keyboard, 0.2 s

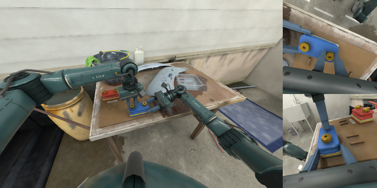R 32 403 366, -90 33 -27, -29 0 96, 55. L -48 363 341, 1 100 -1, -90 1 -43, 23. Base. Camera 433, 0 64 77, 100 0 0

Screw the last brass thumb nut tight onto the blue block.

R> x15 L> d1 w1 e24 x13
